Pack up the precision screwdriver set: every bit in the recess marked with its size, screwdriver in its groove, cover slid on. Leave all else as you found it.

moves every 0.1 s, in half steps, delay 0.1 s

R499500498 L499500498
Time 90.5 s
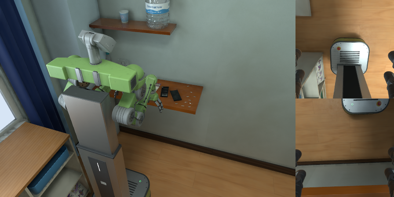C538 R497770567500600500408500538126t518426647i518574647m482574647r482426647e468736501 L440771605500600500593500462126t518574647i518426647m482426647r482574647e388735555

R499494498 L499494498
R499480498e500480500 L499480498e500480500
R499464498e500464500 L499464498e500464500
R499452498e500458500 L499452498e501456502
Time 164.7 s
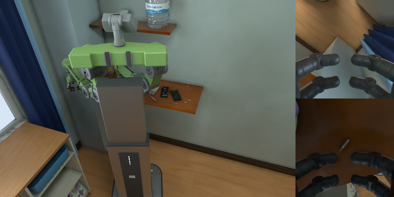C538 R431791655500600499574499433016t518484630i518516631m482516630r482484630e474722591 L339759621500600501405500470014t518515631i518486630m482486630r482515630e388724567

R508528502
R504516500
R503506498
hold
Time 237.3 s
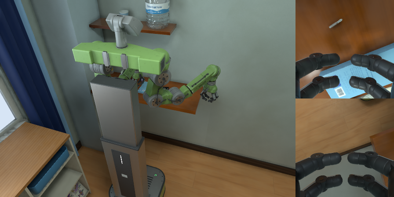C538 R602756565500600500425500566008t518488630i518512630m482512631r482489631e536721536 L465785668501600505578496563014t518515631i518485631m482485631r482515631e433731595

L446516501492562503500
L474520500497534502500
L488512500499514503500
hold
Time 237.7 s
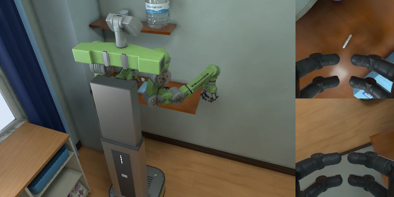C538 R602756565500600500425500566008t518488630i518512630m482512631r482489631e536721536 L455788668500600500596500528014t518515631i518485631m482485631r482515631e429730595

hold
hold
hold
L497508502
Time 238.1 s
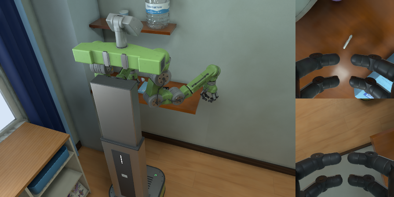C538 R602756565500600500425500566008t518488630i518512630m482512631r482489631e536721536 L455788669500600500596500527014t518515631i518485631m482485631r482515631e429730596

L497518507
L497528509
L497534509501500497500
L497530507
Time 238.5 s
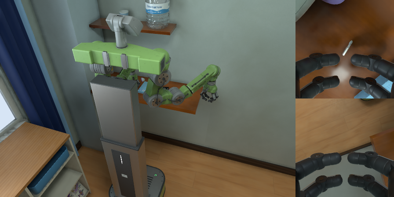C538 R602756565500600500425500566008t518488630i518512630m482512631r482489631e536722536 L454793670500600500596500527014t518515631i518485631m482485631r482515631e429731597

L498518501
L498508497
hold
hold
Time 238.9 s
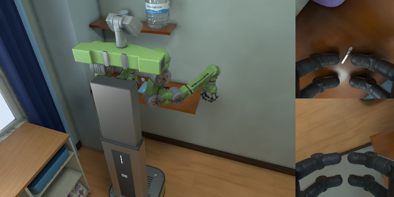C538 R602756565500600500425500566008t518488630i518512630m482512631r482489631e536721536 L454797671501600500596499527013t518515630i518486630m482485630r482515631e429732598

Lt500496500i500502500m500502500r500497500
Lt500494500i500505500m500505500r500495500
hold
Lt500496500i500505500m500504500r500495500
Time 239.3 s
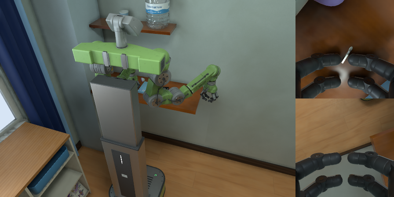C538 R602756565500600500425500566008t518488630i518512630m482512631r482489631e536722536 L454797671501600500596499527006t518510630i518488630m482488630r482511630e429732598

Lt500497500i500504500m500504500r500495500
Lt500497500i500504500m500504500
Lt500497501i500504501m500504501r500496501
Lt500501500i500501500m500501500r500499500
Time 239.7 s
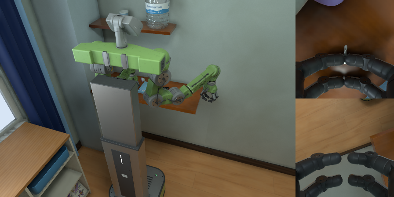C538 R602756565500600500425500566008t518488630i518512630m482512631r482489631e536722536 L454797671501600500596499527000t518507630i518493630m482493630r482507630e429732598

Lt500499498i500504497m500503497r500496497
Lt500498497i500505496
Lt500496498m500505497r500495497
Li500506498r500495498
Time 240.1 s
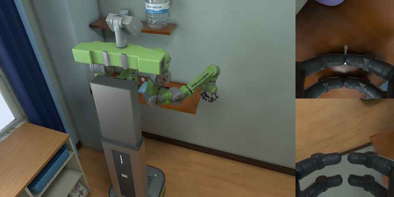C538 R602756565500600500425500566008t518488630i518512630m482512631r482489631e536722536 L454797671501600500596499527000t518507630i518493630m482493629r482506629e429732598

Li500507497m500506497r500494497
Lt500495498m500507497r500493497
Lt500495497i500508495r500493496
L498498497
L499480498500502500500
L507456496500506500500
L540442484500510500500
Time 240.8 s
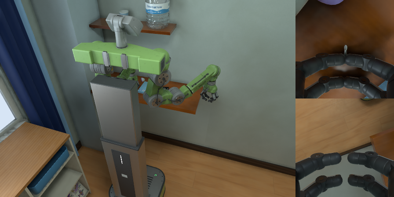C538 R602756565500600500425500566008t518488630i518512630m482512631r482489631e536722536 L454795671500600500596499527000t518507630i518493630m482494630r482505630e429732597

L575444473500516500500
L600464467498518501500
L615486464498518501500
L618498462499518498500
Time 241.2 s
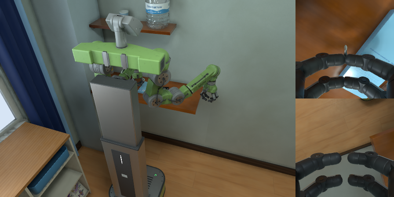C538 R602756565500600500425500566008t518488630i518512630m482512631r482489631e536721536 L469785666500600501599500516000t518507630i518493630m482494630r482505630e435728597

L617500460499516498500
L615498461499516498500
L615496461501518497500
L615498461501518497500
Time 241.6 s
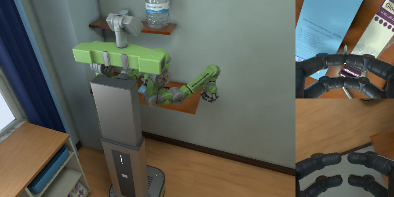C538 R602756565500600500425500566008t518488630i518512630m482512631r482489631e536722536 L496784658499600500600501503000t518507630i518493630m482494630r482505630e447725598

L615500461501518497500
L612508463501518497500
L598520468501516497500
L561528480501510497500
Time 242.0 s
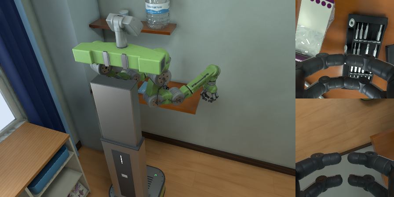C538 R602756565500600500425500566008t518488630i518512630m482512631r482489631e536722536 L522785649499600500599501489000t518507630i518493630m482494630r482505630e463719599

L523530492501506497500
L501520497
hold
hold
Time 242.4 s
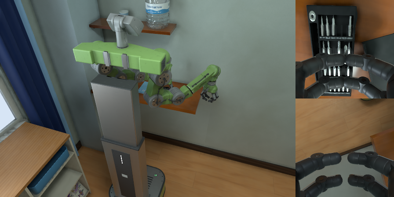C538 R602756565500600500425500566008t518488630i518512630m482512631r482489631e536721536 L531791647499600500599501483000t518507630i518493630m482494630r482505630e470716600

hold
L498506501502500499500e502492503
L498512504
L497510502
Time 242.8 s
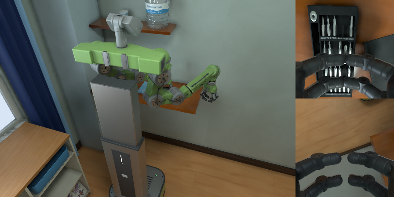C538 R602756565500600500425500566008t518488630i518512630m482512631r482489631e536721536 L530791647500600500599500484000t518507630i518493630m482494630r482505630e469716600

L496506500t500496498i500506497m500505497r500495497
Lt500499499i500502499m500502499r500498499
Lt500501500i500499500m500499500r500501500
Lt500502500r500501500
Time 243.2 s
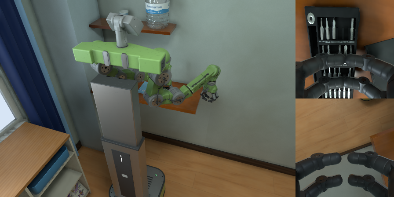C538 R602756565500600500425500566008t518488630i518512630m482512631r482489631e536721536 L530794647500600500599500484000t518507630i518493630m482494630r482506630e470716601

Lt500502500i500498500m500498500r500502500
Lt500504500i500496500m500497500r500505500
Lt500503500m500496500
L496498498
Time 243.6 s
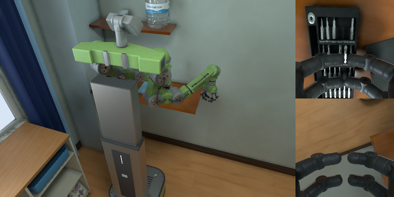C538 R602756565500600500425500566008t518488630i518512630m482512631r482489631e536721536 L530794647500600500599500484003t518510630i518491630m482491630r482508630e470716601

hold
hold
Li500499500
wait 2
L493476500500496500500t500503500i500497500m500497500r500503500
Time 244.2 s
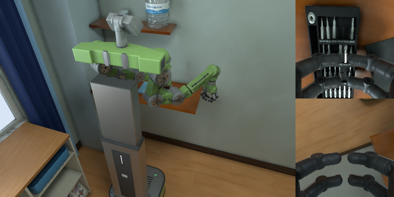C538 R602756565500600500425500566008t518488630i518512630m482512631r482489631e536721536 L530794647500600500599500484008t518512630i518488630m482488630r482512630e469716601

L483452504500494500500
L449440514500488500500
L413436523500482500500
L389444531500480500500
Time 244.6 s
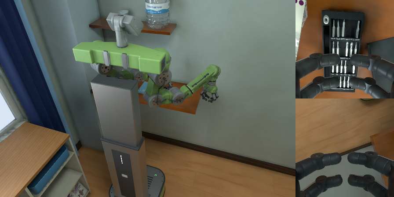C538 R603756565500600500425500566008t518488630i518512630m482512631r482489631e536721536 L526785649501600501599499489013t518515630i518486630m482486630r482514630e465717599

L382456535498480501500
L381462537497480502500
L382460538498480504500
L384460537499480503500
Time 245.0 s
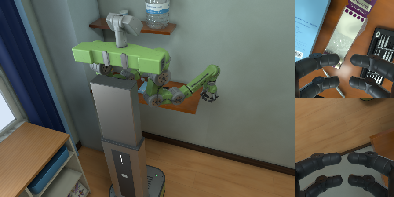C538 R602756565500600500425500566008t518488630i518512630m482512631r482489631e536721536 L501775657502600501600498504014t518515630i518485630m482485630r482514630e450720598

L381462537499480503500
L381462537498480501500
L379460538498480501500
L378460536499480503500
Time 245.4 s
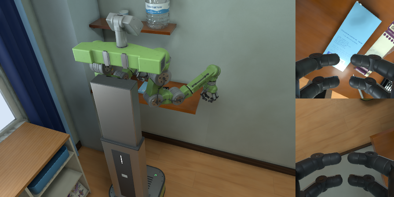C538 R602756565500600500425500566008t518488630i518512630m482512631r482489631e536721536 L476766665502600501598498519014t518515630i518485630m482485630r482515630e438719598

L381462537499480503500
L379464538498480501500
L379466538498480501500
L379476538499480503500
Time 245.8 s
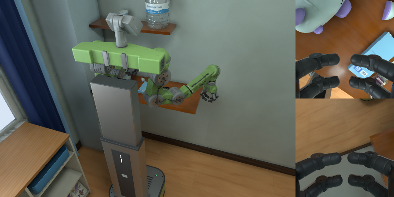C538 R602756565500600500425500566008t518488630i518512630m482512631r482489631e536721536 L450758673502600501594498534014t518515630i518485630m482485630r482515630e428714601

L377486539499480503500
L377494539499480503500
L379504538501480502500
L384526534501480502500
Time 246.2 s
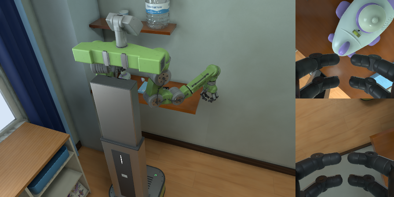C538 R602756565500600500425500566008t518488630i518512630m482512631r482489631e536721536 L424754682501600500588499548014t518515630i518485630m482485630r482515630e419710607

L393550533501480502500
L410576530501482502500
L427596523503482501500
L443606518503480501500
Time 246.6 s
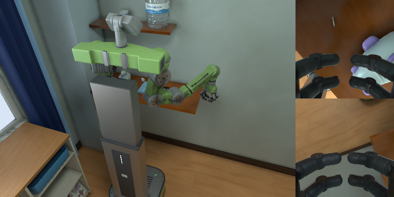C538 R602756565500600500425500566008t518488630i518512630m482512631r482489631e536721536 L402762689501600500581500559014t518515630i518485630m482485630r482515630e410713615

L455604512503482501500
L475580506503488501500
L491550501504492502500
L499524498
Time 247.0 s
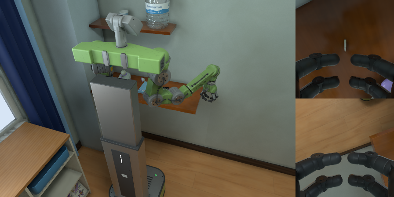C538 R602756565500600500425500566008t518488630i518512630m482512631r482489631e536721536 L390786693501600499571500570014t518515630i518485630m482485630r482515630e405719618

hold
hold
hold
hold
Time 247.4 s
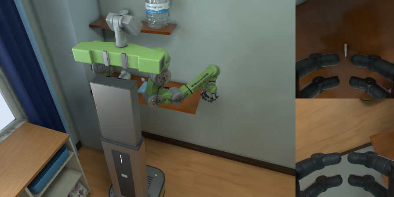C538 R602756565500600500425500566008t518488630i518512630m482512631r482489631e536721536 L390789694500600500570500571014t518515630i518485630m482485630r482515630e405721618

hold
L502498499
L502498496
L502498496
hold
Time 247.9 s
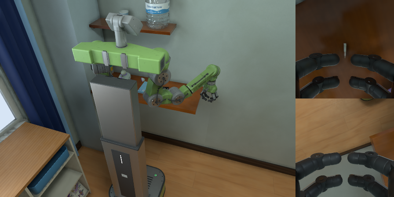C538 R602756565500600500425500566008t518488630i518512630m482512631r482489631e536721536 L390789693500600501570500571014t518515630i518485630m482485630r482515630e405721617

hold
hold
L499506498
L497514499
L497524499
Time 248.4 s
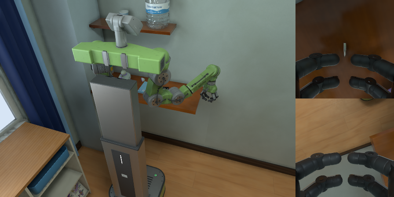C538 R602756565500600500425500566008t518488630i518512630m482512631r482489631e536721536 L390790694500600501570500571014t518515630i518485630m482485630r482515630e405721618

L497532499499500498500
L499526498
L499516498
L501506497
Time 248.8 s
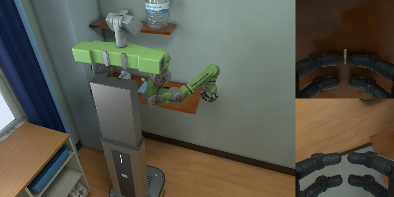C538 R602756565500600500425500566008t518488630i518512630m482512631r482489631e536721536 L390796694501600499570500571014t518515630i518485630m482485630r482515630e405722619

hold
Lt500500501
Lt500496501i500502501m500502501r500498501
Lt500494501i500504501m500504501r500495501
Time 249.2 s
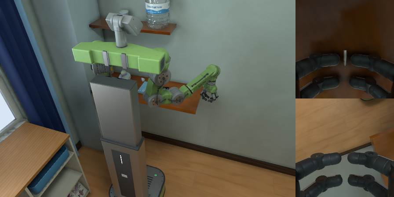C538 R602756565500600500425500566008t518488630i518512630m482512631r482489631e536721536 L390797694501600500570499571013t518515630i518485630m482485630r482514630e405722619

Lt500495500i500505500m500505500r500495500
Lt500496500i500505500m500505500r500495500
Lt500497500i500505500m500505500r500495500
Lt500497500i500505500m500505500r500495500
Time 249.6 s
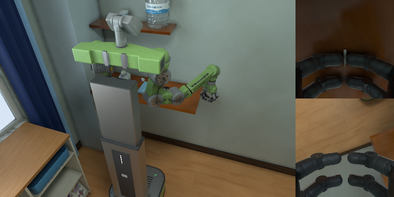C538 R602756565500600500425500566008t518488630i518512630m482512631r482489631e536721536 L390797694501600500570499571003t518509630i518490630m482490630r482510631e405722619

Lt500497500i500505500m500505500r500496500
Lt500500499i500502498m500502498r500498498
Lt500498497i500505496m500504496r500495496
Lm500505496
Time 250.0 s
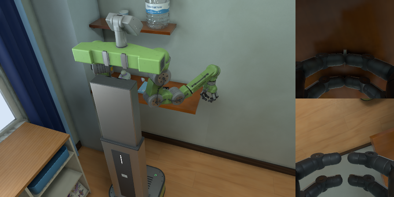C538 R602756565500600500425500566008t518488630i518512630m482512631r482489631e536721536 L390796694501600500570499571000t518507631i518493631m482493631r482506631e405722619

Lt500495498i500507497m500507497r500493497
L499500498t500495498i500508497m500507497r500492496
Li500508496m500507496
Lt500495497
hold
L499498498
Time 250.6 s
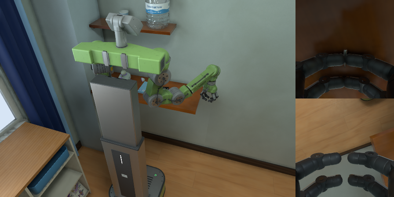C538 R602756565500600500425500566008t518488630i518512630m482512631r482489631e536721536 L390797694501600500570499571000t518507630i518493630m482494630r482505630e405722619

L499480498500496500500
L501454497502488499500
L509418496504474500500
L521392491504464500500
